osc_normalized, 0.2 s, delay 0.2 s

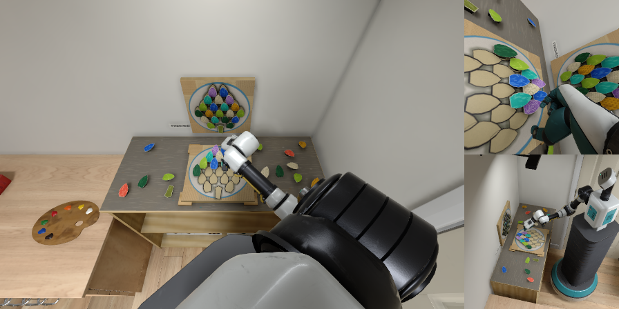R 439 -390 80, 2 -33 -94, 99 13 -3, 26, tips 15 19 124, 15 75 125, 7 44 74, -10 40 66, -21 39 60. Base. Head -40 52. Camera 48 -53 746, 47 -39 -79, -64 -77 0

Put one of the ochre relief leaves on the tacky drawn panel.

[-0.088, -0.237, 0.002, 0.088, -0.023, -0.362, 0.46, 0.000, 0.000, 0.000, 0.000, 0.000, 0.000, 0.000, 0.000, 0.000, 0.000, 0.000, 0.000, 0.000, 0.000, 0.000, 0.000, 0.000, 0.000, 0.000, 0.000]
